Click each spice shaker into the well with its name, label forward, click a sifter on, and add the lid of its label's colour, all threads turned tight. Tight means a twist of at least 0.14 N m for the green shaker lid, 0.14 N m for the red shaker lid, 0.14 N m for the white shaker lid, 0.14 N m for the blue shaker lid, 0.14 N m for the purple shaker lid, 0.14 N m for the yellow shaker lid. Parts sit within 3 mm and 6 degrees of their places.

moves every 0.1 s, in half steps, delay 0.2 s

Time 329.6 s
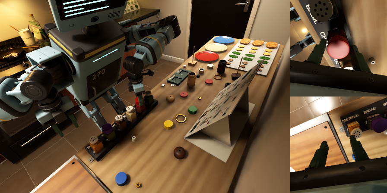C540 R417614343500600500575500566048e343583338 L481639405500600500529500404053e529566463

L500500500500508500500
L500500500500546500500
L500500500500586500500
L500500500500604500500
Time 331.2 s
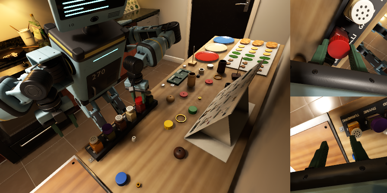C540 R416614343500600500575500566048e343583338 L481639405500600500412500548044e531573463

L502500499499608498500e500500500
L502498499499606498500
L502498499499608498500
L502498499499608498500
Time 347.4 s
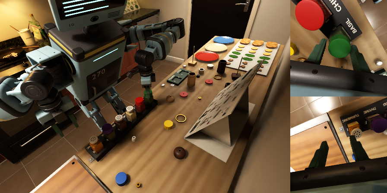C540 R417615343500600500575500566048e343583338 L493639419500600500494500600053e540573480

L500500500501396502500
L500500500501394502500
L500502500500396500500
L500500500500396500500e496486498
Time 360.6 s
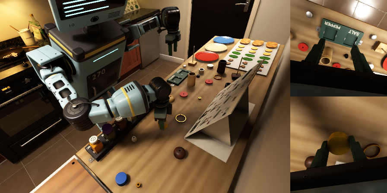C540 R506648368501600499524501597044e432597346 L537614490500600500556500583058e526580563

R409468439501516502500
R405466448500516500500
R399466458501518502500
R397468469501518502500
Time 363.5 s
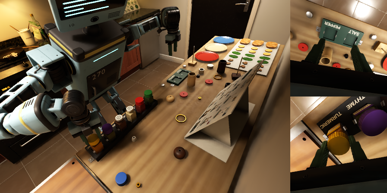C540 R432638346499600501592501539044e357591332 L537615490500600500556500583058e526580563

R499502498499602503500
R499502498499604503500
R499502498499604503500e502492499
R499502498499602503500
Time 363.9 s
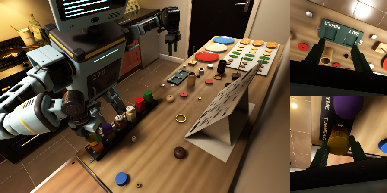C540 R432638346499600501593501463044e357591332 L537614490500600500556500583058e526580563

R499502498498604501500
R497500499498604501500
R497500499499604503500
R497500499499602503500
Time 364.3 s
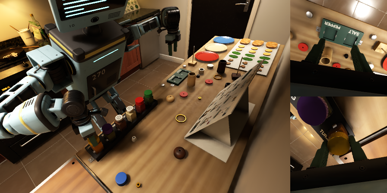C540 R432638346499600500540501408044e357591332 L537614490500600500556500583058e526580563

R499500498498602501500
R499500498498602501500
R497500499498604501500e500494500
R497500499498604501500
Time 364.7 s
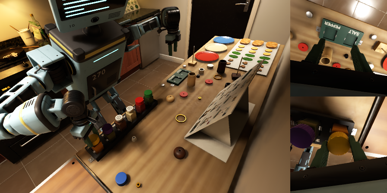C540 R432639346499600500464500407044e357591332 L537615490500600500556500583058e526580563

R497500499499604503500
R498500501499604503500
R498500501499604503500
R498500501499602503500
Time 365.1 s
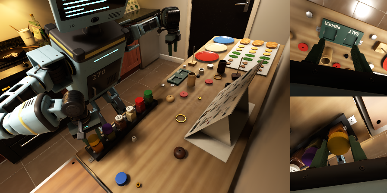C540 R432639346499600501409499459044e357591333 L537615490500600500556500583058e526580563

R498498501499604503500e502496499
R500498500499602503500
R500498500499604503500
R500498500499596503500
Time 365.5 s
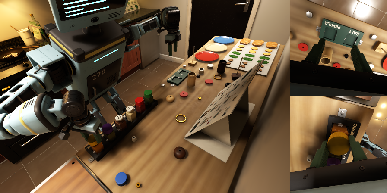C540 R432639346499600500406499535044e357591333 L537614489500600500556500583058e526580563

R500498500501562502500
hold
hold
hold
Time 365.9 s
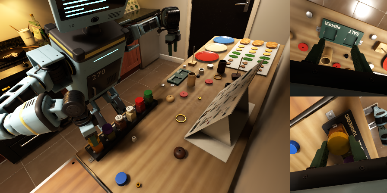C540 R432639346498600500446499584044e358591332 L537614490500600500556500583058e526580563

R500498500500500500510
R500498500500500500509
hold
hold
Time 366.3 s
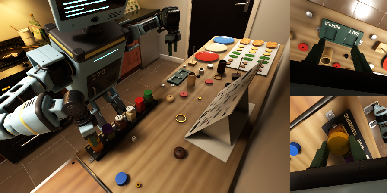C540 R432639346498600500448499585051e358591332 L537614490500600500556500583058e526580563

R500500500501474502500
R500500500502430499500
R500502500502400499500e500494500
R498502501500392500500
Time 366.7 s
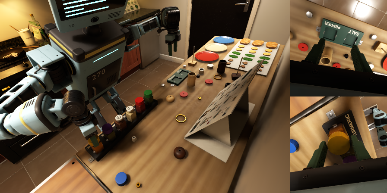C540 R432638346498600500435498576053e358591332 L537614490500600500556500583058e526580563

R500500500500390500500
R500498500502388499500
R500500500502388499500
R498500501502390499500
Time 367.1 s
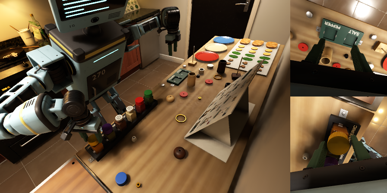C540 R432639346498600500400498505053e358591332 L537614490500600500556500583058e526580563

R500500500502390499500e500494500
R500500500500390500500
R500500500500392500500
R500500500502390499500
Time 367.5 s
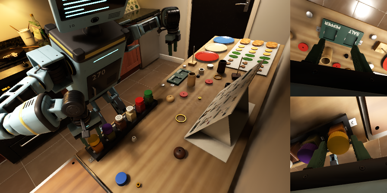C540 R432638346498600501429499429053e358591332 L537614490500600500556500583058e526580563

R500500500502388499500
R500500500502390499500
R500500500502390499500e500494500
R500500500502388499500
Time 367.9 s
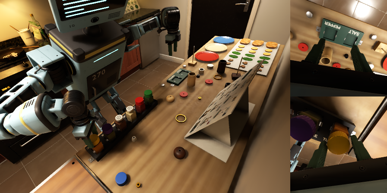C540 R432639346498600500504500400053e358591332 L537614490500600500556500583058e526580563

R500500500502390499500
R500500500502390499500
R500500500501390497500
R500500500502390499500
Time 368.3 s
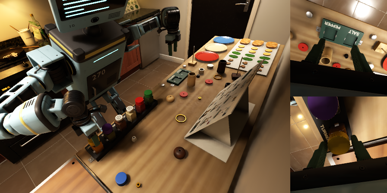C540 R432639346498600501577502437053e358591332 L537614490500600500556500583058e526580563

R500500500500390500500e502496499
R500500500500390500500
R500500500502390499500
R500500500502388499500
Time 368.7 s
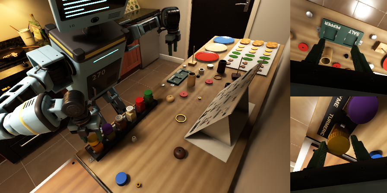C540 R432639346498600500599502514053e358591332 L537614490500600500556500583058e526580563

R500500500500414500500
R500500500500458500500
hold
hold
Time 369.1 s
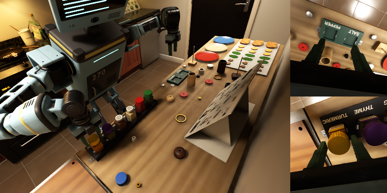C540 R432638346498600500567501574053e358591332 L537614490500600500556500583058e526580563

R500500500500502500487
hold
hold
hold
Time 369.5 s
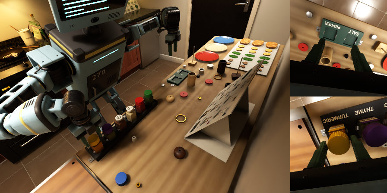C540 R432638346498600500566501575046e358591332 L537614490500600500556500583058e526580563

R499500498500524500500
R499500498500566500500e498494501
R499500498498594501500
R499500498498604501500
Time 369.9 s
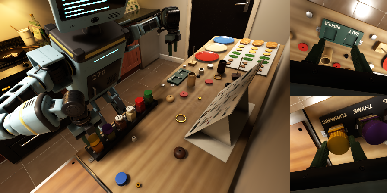C540 R432638346498600501576501565044e358591332 L537614490500600500556500583058e526580563

R499500498498604501500
R499500498498606501500
R499500498498604501500e500496500
R499500498499604503500
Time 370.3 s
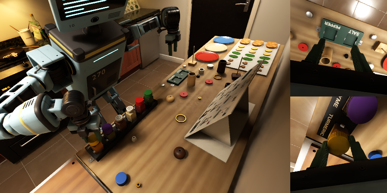C540 R432639346499600501600501493044e357591332 L537615490500600500556500583058e526580563

R499500498499604503500
R500500500499604503500
R498500501498604501500
R498500501498606501500e500496500
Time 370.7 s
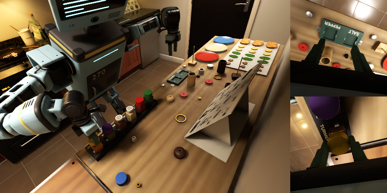C540 R432639346499600501566501425044e357591332 L537614490500600500556500583058e526580563

R500500500499604503500
R500498500499604503500
R498498501499604503500
R498500501500604500500
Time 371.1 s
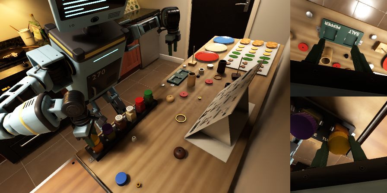C540 R432639346498600500492500400044e357591332 L537614490500600500556500583058e526580563

R500502500500606500500e500496500
R500500500498604501500
R500500500498604501500
R499500498498606501500
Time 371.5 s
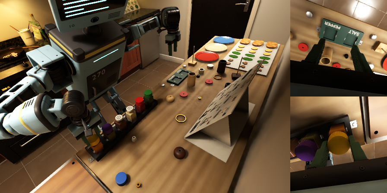C540 R432639346499600500424499435044e357591332 L537615490500600500556500583058e526580563

R499500498501606502500
R499500498499604503500
R498500501498604501500e503496501
R498500501498604501500
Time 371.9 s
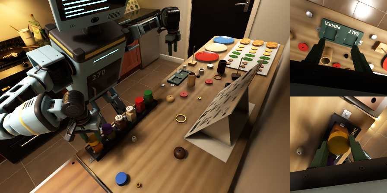C540 R432639346499600501400499509044e357591332 L537614490500600500556500583058e526580563

R497500499499582503500
R500500500501542502505
R500500500
hold
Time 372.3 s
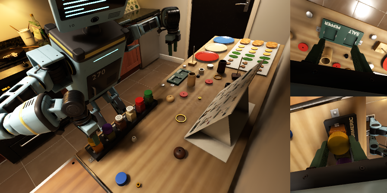C540 R432639346498600500425499566044e357591332 L537615490500600500556500583058e526580563

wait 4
R500498500
R500496500500502500510
R500496500500502500505
hold
hold
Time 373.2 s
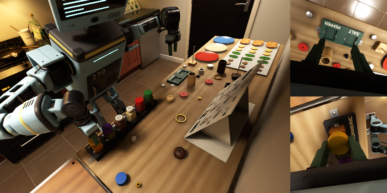C540 R432639346499600500426499568049e357591332 L537614489500600500556500583058e526580563

R500500500501478502500
R500500500500438500500
R500500500500412500500
R500500500500404500500e502494499
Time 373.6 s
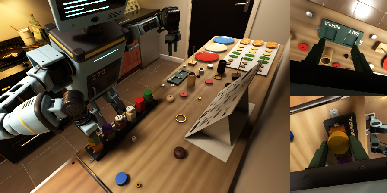C540 R432638346498600501423498563049e358591332 L537614490500600500556500583058e526580563

R500504500502424499500
R500508500502464499500
R498510501500492500500
R498510501
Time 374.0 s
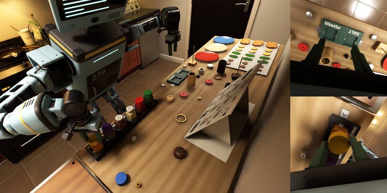C540 R432638346498600500400498505049e358591332 L537615490500600500556500583058e526580563

R500512500
R500512500
R500512500
R500516500
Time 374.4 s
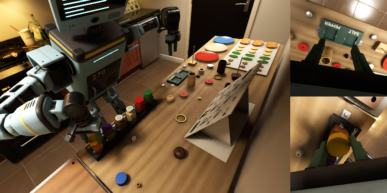C540 R432641346498600500400498501049e357591332 L537614490500600500556500583058e526580563

R500522500
R500526500 L501500497
R498530501
R498534501
